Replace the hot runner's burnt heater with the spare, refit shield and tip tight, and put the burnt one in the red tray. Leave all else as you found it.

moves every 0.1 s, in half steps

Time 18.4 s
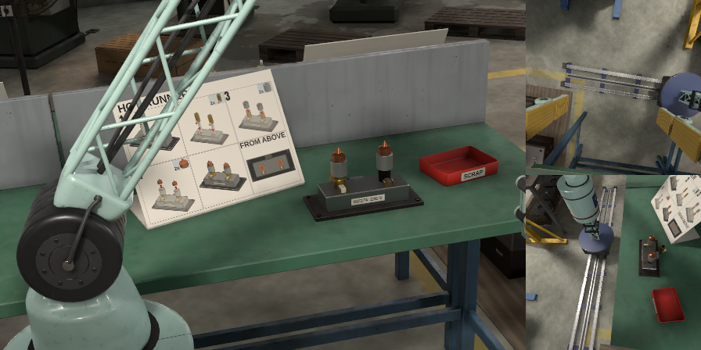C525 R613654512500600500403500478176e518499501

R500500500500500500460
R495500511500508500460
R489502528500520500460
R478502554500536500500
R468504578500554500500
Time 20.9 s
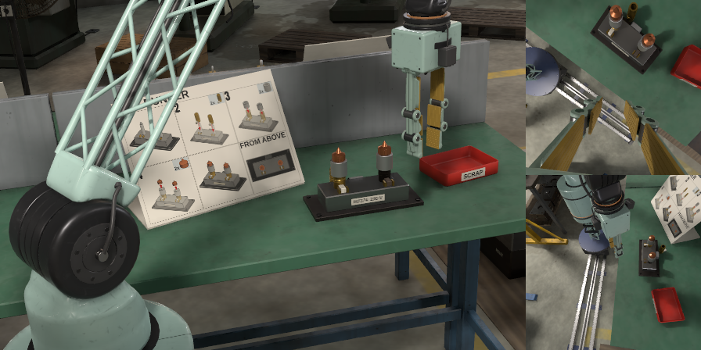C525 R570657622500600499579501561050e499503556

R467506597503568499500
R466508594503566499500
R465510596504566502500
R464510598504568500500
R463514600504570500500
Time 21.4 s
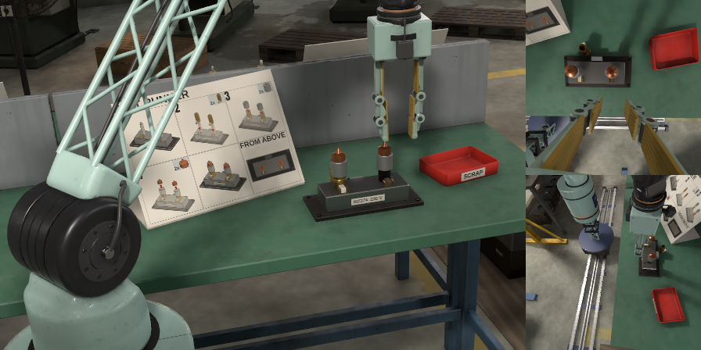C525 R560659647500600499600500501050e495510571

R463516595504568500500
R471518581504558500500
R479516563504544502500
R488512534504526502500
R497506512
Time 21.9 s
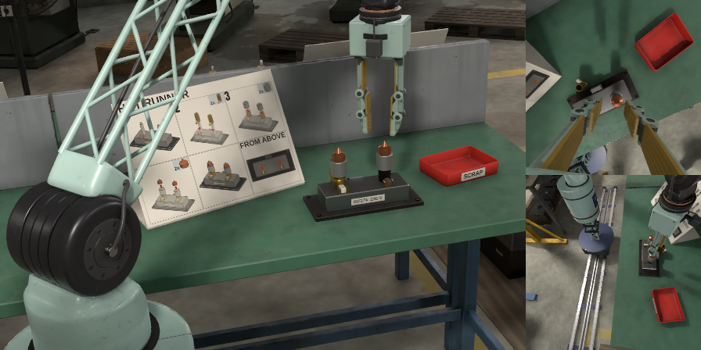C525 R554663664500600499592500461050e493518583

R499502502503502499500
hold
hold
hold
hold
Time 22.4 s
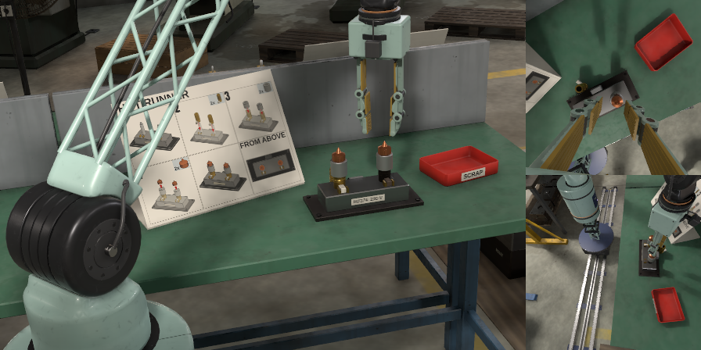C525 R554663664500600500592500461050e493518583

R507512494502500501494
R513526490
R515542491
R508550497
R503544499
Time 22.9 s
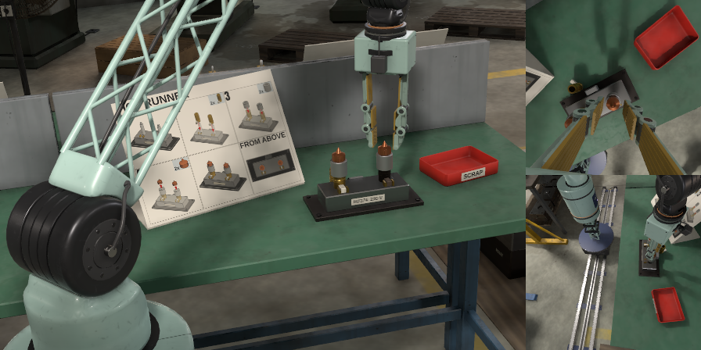C525 R556672662499600500592501461044e497521584

R500530500
hold
R500504500
hold
R500500500500500500471
hold
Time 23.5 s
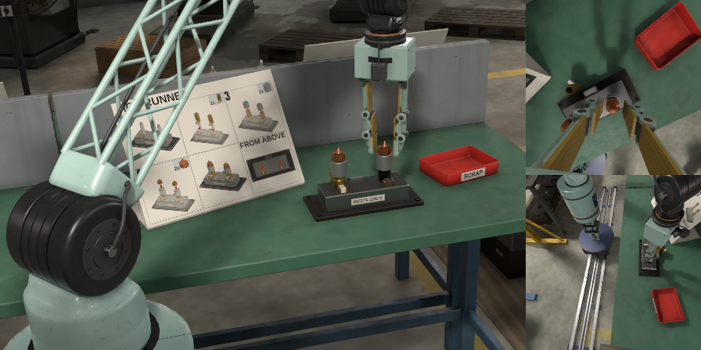C525 R556675662500600500592500461044e497522585

hold
hold
hold
hold
hold
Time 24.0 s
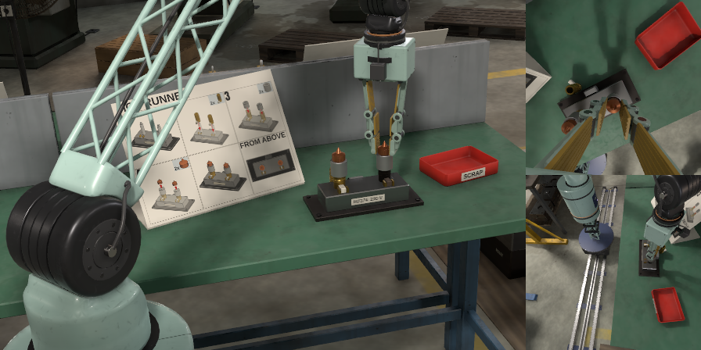C525 R556675662500600500592500461029e497522586

hold
R503500499500466500500
R503500499500432500500
R503500499500416500500
R503500499500416500500
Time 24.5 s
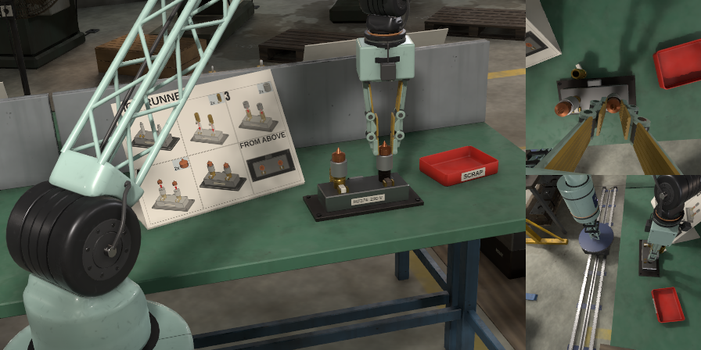C525 R556675662500600500600500507029e497522586

R503500499500416500500
R501500498501418498500
R501500498501418498500
R501500498500416500500
R501500498499416497500
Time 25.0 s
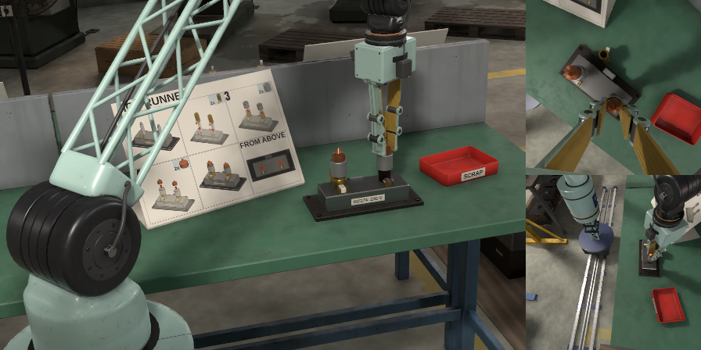C525 R556675662499600500567500574029e498523586

R501500498499416497500
R501500498500418500500
R501500498500418500500
R501500498500416500500
R499500497501416498500
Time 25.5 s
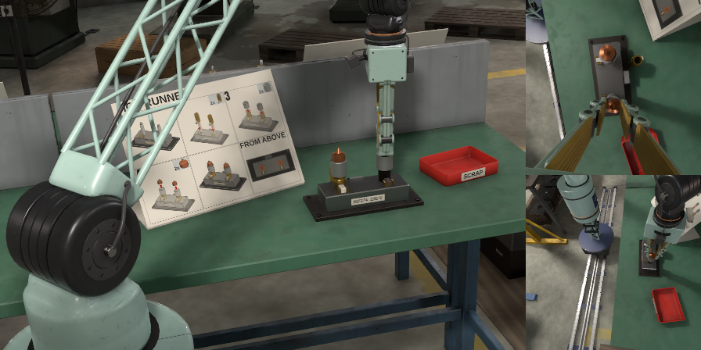C525 R556675663500600500497500600029e498523586

R499500497500416500500
R499500497500416500500
R500500496500418500500
R500500496500418500500
R500500496500416500500
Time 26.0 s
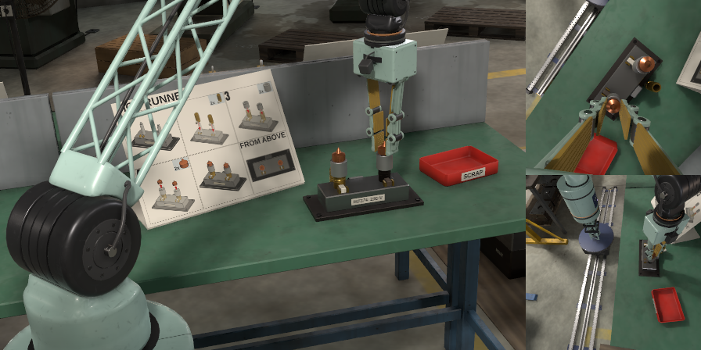C525 R556675663500600501428500570029e497522586

R500500496498416499500
R500500496498418499500
R500500496498418499500
R502500496498416499500
R502500496498416499500
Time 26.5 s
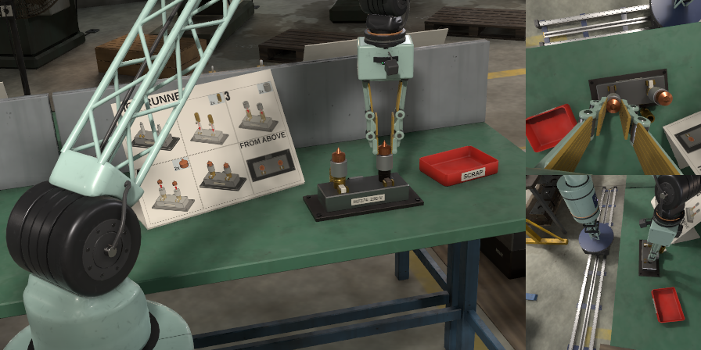C525 R556675663500600500400500500029e497522586

R502500494498416499500
R502500496498416499500
R502500496499418497500
R502500496501418498500
R502500494501416498500
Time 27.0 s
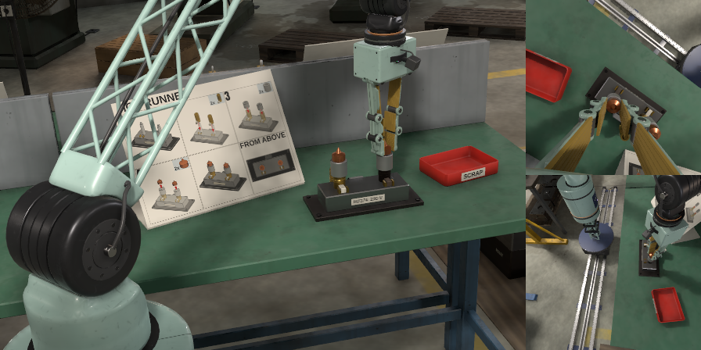C525 R556675663499600500423500437029e497523586

R502500494499416497500
R503500497499418497500
R503500497499418497500
R503500497500416500500
R503500497501416498500
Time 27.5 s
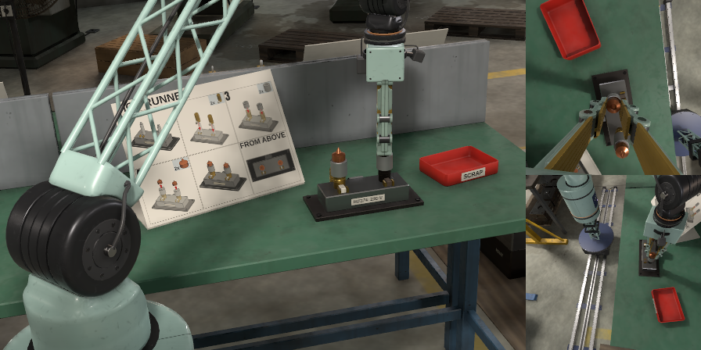C525 R556674663499600500496500400029e497523586

R503500497501418498500
R503500497501416498500
R503500497500416500500
R503500497500430500510
R503500497500462500509
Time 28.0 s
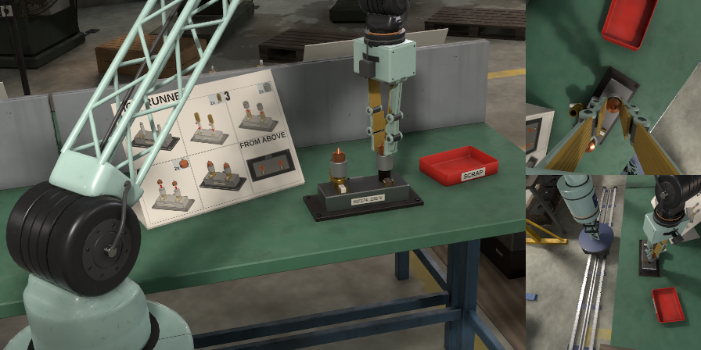C525 R556674662500600500560500420032e497522586

hold
R500500500500498500500
hold
hold
hold
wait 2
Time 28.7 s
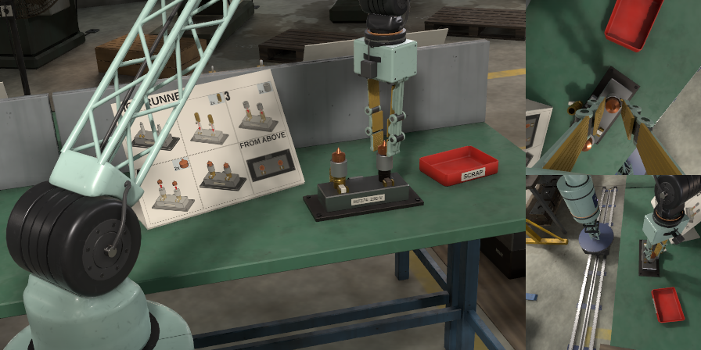C525 R556674662500600500562500422038e497522586

R500500500500534500500
R500500500500568500500
R500500500500582500500
R500500500500584500500
R500500500500582500500
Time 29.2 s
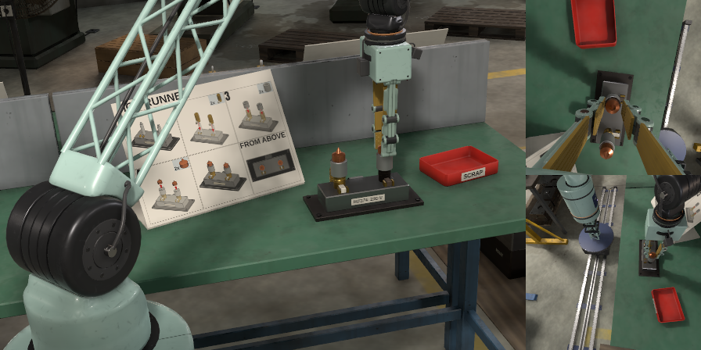C525 R556674662500600500519500402038e497522585

R500500500500582500500
R500500500500582500500
R500500500500582500500
R500500500500582500500
R500500500500582500500
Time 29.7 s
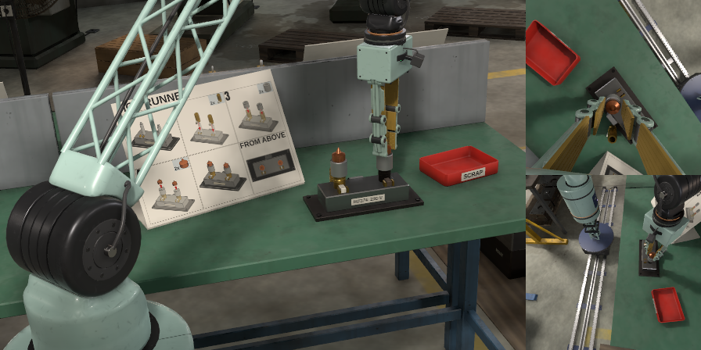C525 R556674662500600500439500421038e497522585

R500500500500582500500
R500500500500582500500
R500500500500580500500
R500500500500582500500
R500500500500582500500
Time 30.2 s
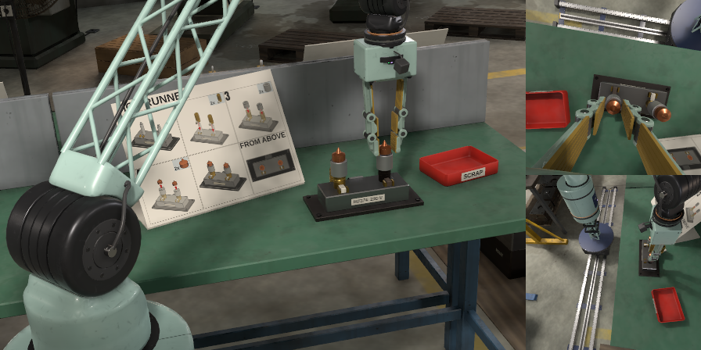C525 R556674662500600500401500486038e497522585

R500500500500582500500
R500500500500582500500
R500500500500582500500
R500500500500582500500
R500500500500582500500
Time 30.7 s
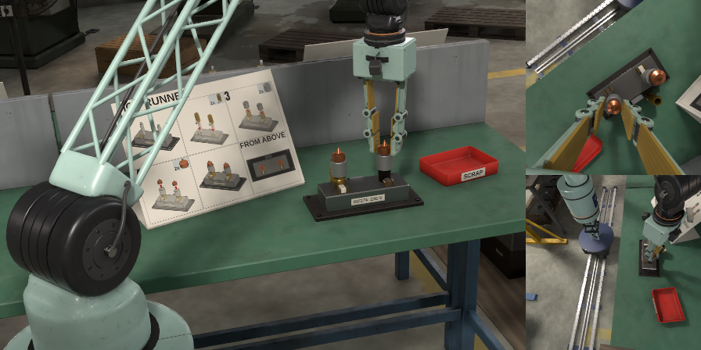C525 R556674662500600500419500558038e497522585

R499500502500582500500
R499500502500582500500
R500500500500582500500
R501500498502582501500
R500500500502580501500
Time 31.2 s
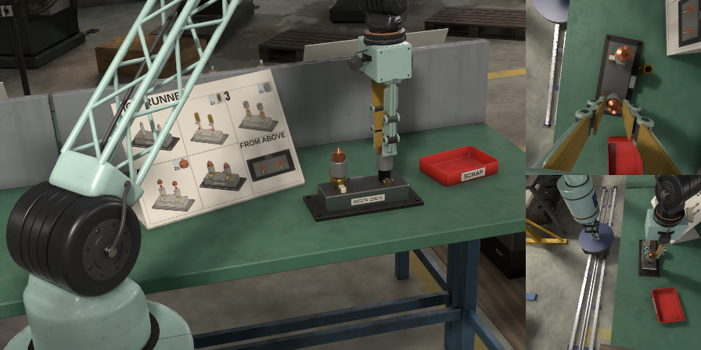C525 R556674662500600500483500598038e497522585

R500500500500580500500
R500500500500582500500
R500500500500582500500
R500500500500582500500
R499500502500570500487
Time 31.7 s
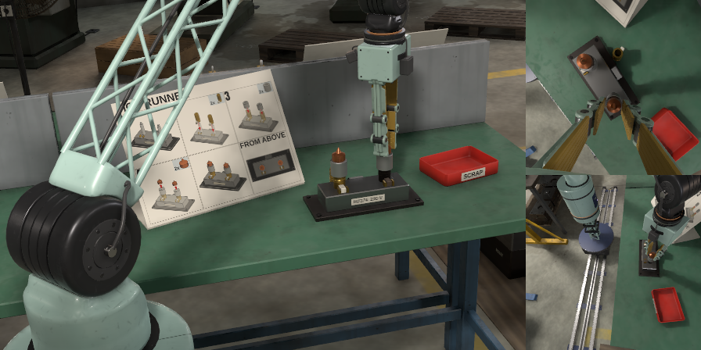C525 R556674662500600500549500587038e497522586

R500500500500538500500
hold
hold
R500500500500486500500
R500500500500454500494
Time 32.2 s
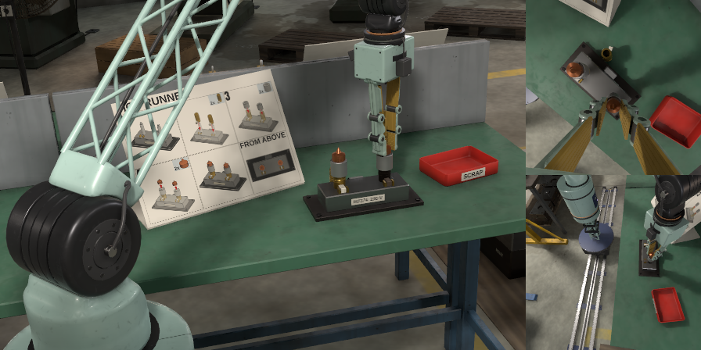C525 R556674662500600500566500575029e497522586

R500500500500428500500
R500500500500420500500
R499500497500418500500
R499500497500418500500
R499500497500418500500
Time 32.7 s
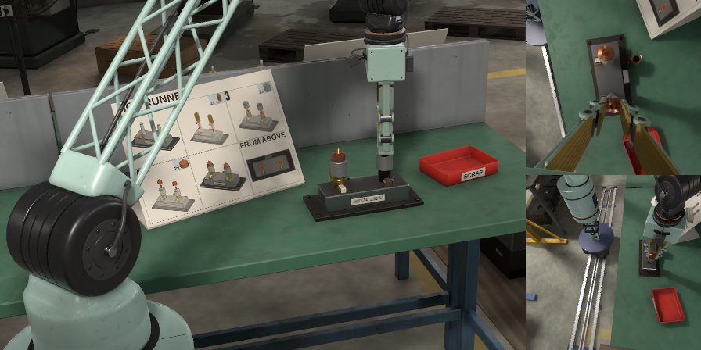C525 R557674663500600500500500600029e497522585

R499500497500418500500
R499500497500418500500
R499500497498418499500
R499500497498418499500
R500500496498418499500
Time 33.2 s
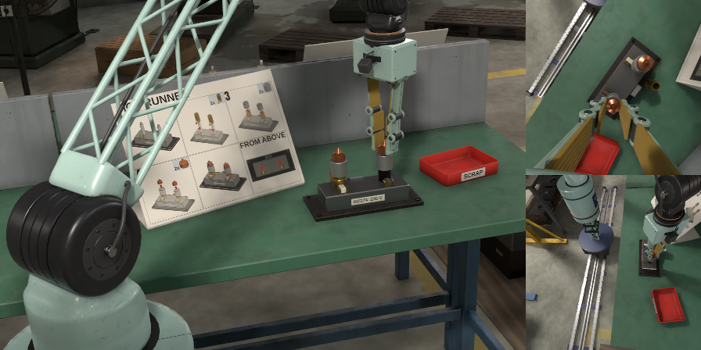C525 R556674663500600501431500572029e497522585

R500500496498418499500
R500500496498418499500
R500500496498418499500
R500500496498418499500
R500500496498418499500
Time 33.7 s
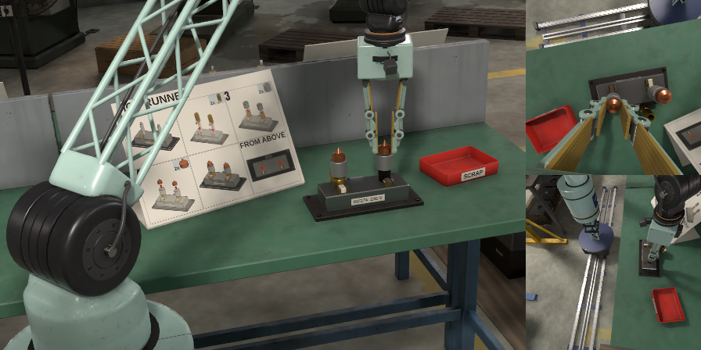C525 R556674663500600501401500511029e497522585

R502500496498418499500
R502500494498418499500
R502500494498418499500
R502500496499418497500
R502500496499418497500
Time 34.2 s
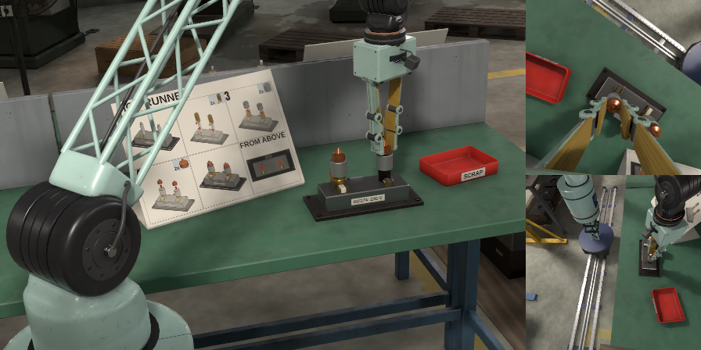C525 R556674663500600501426500433029e497522585

R502500496499418497500
R503500497498418499500
R503500497498418499500
R503500497500418500500
R503500497501418498500
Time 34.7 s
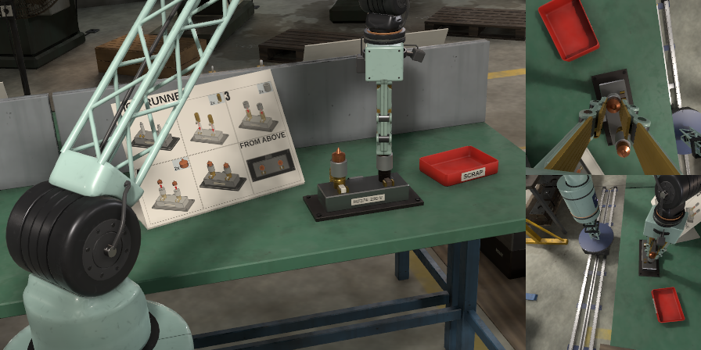C525 R556674663499600500493500400029e497522585

R503500497499418497500
R503500497499418497500
R503500497500418500510
R503500499500440500509
R503500499498472499500
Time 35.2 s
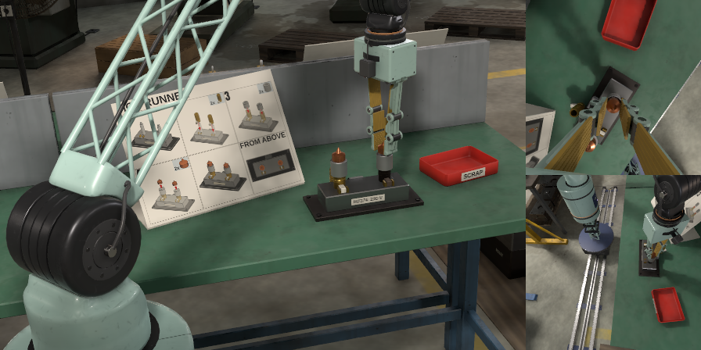C525 R556674662499600501557501418029e497522585

hold
hold
hold
hold
R500500500500506500500
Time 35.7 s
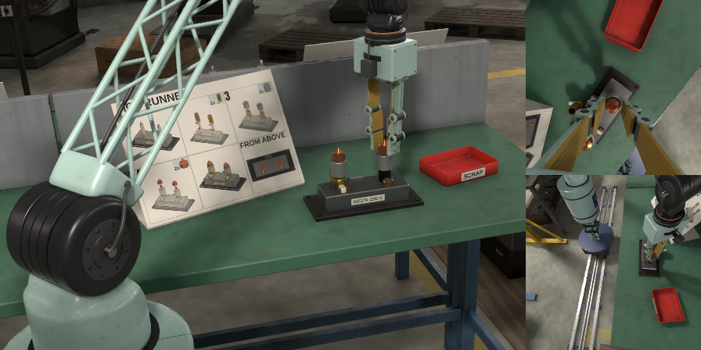C525 R556674662500600500562500421038e497522586

R500500500500534500500
R500500500500564500500
R500500500500580500500
R500500500500582500500
R500500500500582500500
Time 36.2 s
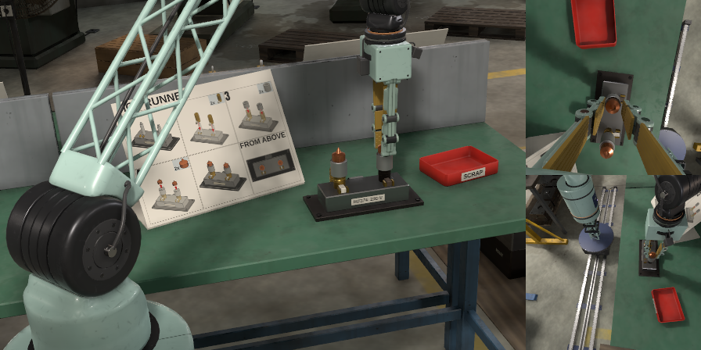C525 R556674662500600500519500402038e497522585

R500500500500582500500
R500500500500582500500
R500500500500582500500
R500500500500582500500
R500500500500582500500
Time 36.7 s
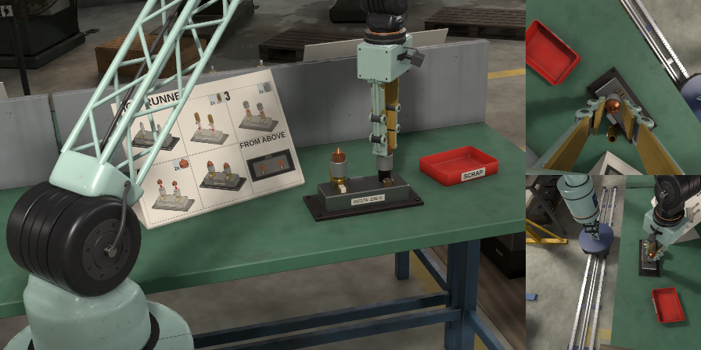C525 R556674662500600500439500421038e497522585

R500500500500582500500
R500500500500582500500
R500500500500582500500
R500500500500582500500
R500500500500582500500
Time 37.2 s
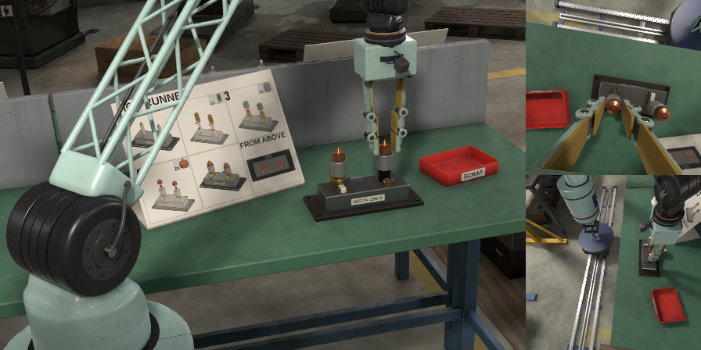C525 R556674662500600500401500485038e497522585

R500500500500582500500
R500500500500582500500
R500500500500582500500
R500500500500582500500
R500500500500582500500
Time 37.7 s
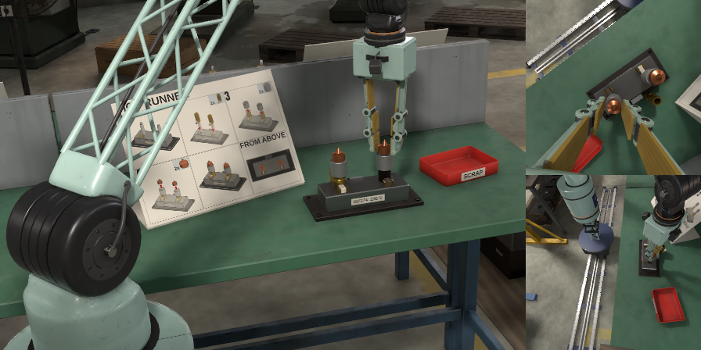C525 R556674662500600500419500558038e497522585

R500500500500582500500
R500500500500582500500
R500500500500580500500
R500500500500580500500
R500500500502582501500
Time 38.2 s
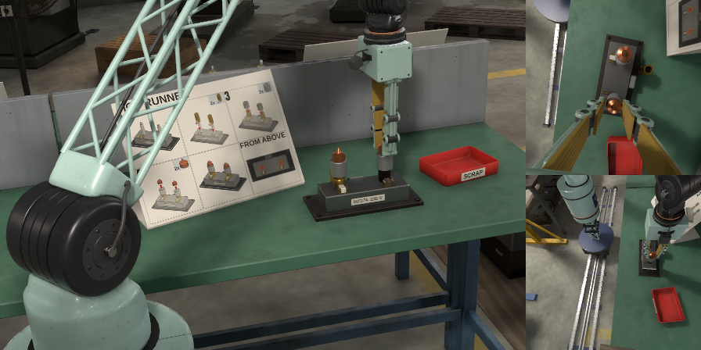C525 R556674662501600500482500598038e497522585

R500500500502582501500
R500500500500582500500
R499500502499582502500
R500500500500582500500
R501500498500570500487
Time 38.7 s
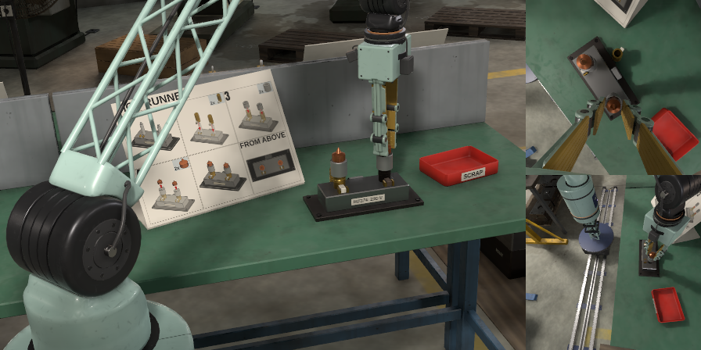C525 R557674662500600500556500583038e497522585

R498500499500538500500
hold
hold
hold
hold
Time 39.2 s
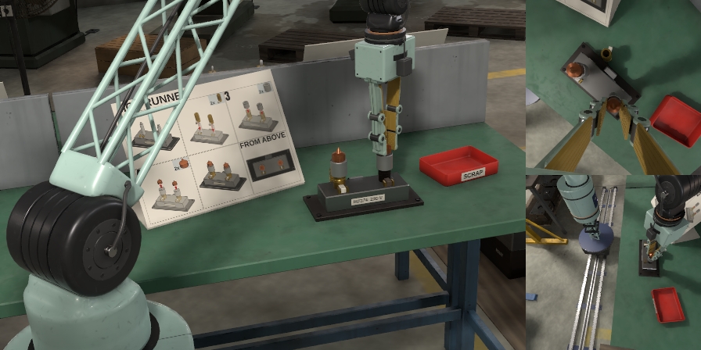C525 R557674662500600500569500572029e497522586

R500500500500486500494
R500500500500454500500
R498500499500428500500
R498500499500418500500
R498500499500418500500
